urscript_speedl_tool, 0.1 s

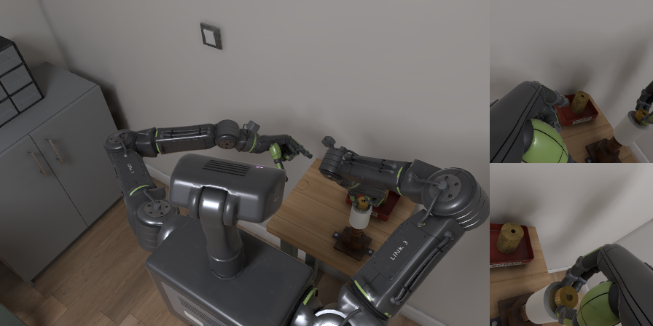R 264 917 671, 0 100 1, 98 0 20, 22, tips 15 27 124, 23 63 125, 6 64 125, -10 43 56, -22 42 51. L 92 883 778, 59 61 -53, -67 0 -74, 70, tips 15 12 123, 15 -102 125, 6 -44 74, -10 -40 66, -22 -39 60. Base. Camera 1146, -5 74 67, 100 7 0

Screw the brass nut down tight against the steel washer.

speedl(in_tool([-0.007, 0.006, 0.001, -0.03, 0.00, 2.14]), a=5) # right
rq_move(236) # right
set_thumb([0.000, 0.000, 0.000]) # right
set_index([0.000, 0.000, 0.000]) # right
set_middle([0.000, 0.000, 0.000]) # right
set_ring([0.000, 0.000, 0.000]) # right
set_little([0.000, 0.000, 0.000]) # right
speedl(in_tool([0.000, 0.000, 0.000, 0.00, 0.00, 0.00]), a=5) # left
rq_move(67) # left
set_thumb([0.000, 0.000, 0.000]) # left
set_index([0.000, 0.000, 0.000]) # left
set_middle([0.000, 0.000, 0.000]) # left
set_ring([0.000, 0.000, 0.000]) # left
set_little([0.000, 0.000, 0.000]) # left
set_base([0.000, 0.000, 0.00])
